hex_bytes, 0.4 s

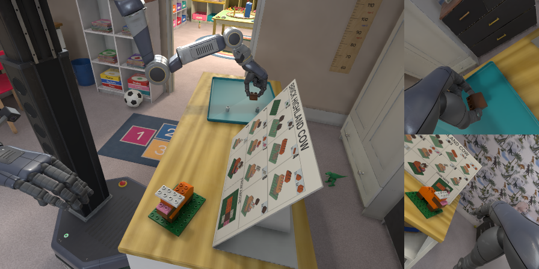R -249 384 283, 42 90 -14, 89 -43 -14, 96, tips 15 -12 123, 21 106 124, 4 106 125, -13 107 122, -28 104 102. L 236 425 848, 1 100 0, -99 1 10, 15, tips 15 -26 124, 15 -66 125, 6 -45 63, -10 -42 56, -22 -42 51. Base. Camera 1311, 3 61 80, 100 -6 0

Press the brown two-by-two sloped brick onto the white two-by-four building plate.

7FB7FD800800800800000800800800800800800800800800800800800800800800C579DC7897F87FB8DBFF2800800800800800800800800800800800800800800800800800800
